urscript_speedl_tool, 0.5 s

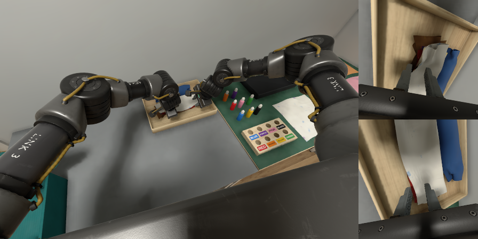R 91 615 550, -23 89 39, -33 -45 83, 28. L -55 616 492, -7 89 46, -33 -45 83, 28. Base. Head -14 55. Camera 675, 0 82 57, 100 0 0

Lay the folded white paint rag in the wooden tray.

speedl(in_tool([0.006, -0.010, -0.084, 0.00, 0.00, 0.00]), a=5) # right
rq_move(189) # right
speedl(in_tool([-0.008, -0.008, -0.084, 0.00, 0.00, 0.00]), a=5) # left
rq_move(191) # left
set_base([0.000, 0.000, 0.000])
set_head([0.00, 0.00])
